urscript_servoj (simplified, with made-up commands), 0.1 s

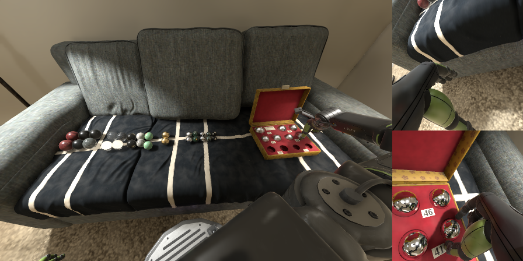R joints 82 106 -109 74 -114 39 -123, 222 -794 53, -1 0 -100, 33 -95 0, 29, tips 16 17 124, 16 77 125, 7 45 62, -10 43 56, -22 42 51. L joints -43 30 23 135 33 -59 7, 264 349 -26, 0 0 -100, -100 0 0, 96, tips 15 12 123, 21 -106 124, 4 -106 125, -13 -107 122, -28 -104 102. Torso joints 80. Base. Head -30 45. Camera 88 -42 579, 61 -35 -71, -50 -87 0
right: servoj([1.4325, 1.8525, -1.9021, 1.2838, -1.9844, 0.6879, -2.1409])
right: rq_move(178)
right: set_thumb([0.016, 0.017, 0.124])
right: set_index([0.016, 0.077, 0.125])
right: set_middle([0.007, 0.045, 0.062])
right: set_ring([-0.010, 0.043, 0.056])
right: set_little([-0.022, 0.042, 0.051])
left: servoj([-0.7479, 0.5168, 0.4061, 2.3492, 0.5771, -1.0358, 0.1197])
left: rq_move(0)
left: set_thumb([0.015, 0.012, 0.123])
left: set_index([0.021, -0.106, 0.124])
left: set_middle([0.004, -0.106, 0.125])
left: set_ring([-0.013, -0.107, 0.122])
left: set_little([-0.028, -0.104, 0.102])
set_torso([0.080])
set_base([0.000, 0.000, 0.0000])
set_head([-0.5233, 0.7853])

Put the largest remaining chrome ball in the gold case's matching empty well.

right: servoj([1.4323, 1.8537, -1.8986, 1.2852, -1.9835, 0.6914, -2.1431])
right: rq_move(177)
right: set_index([0.015, 0.077, 0.125])
right: set_middle([0.007, 0.045, 0.063])
right: set_little([-0.021, 0.041, 0.051])
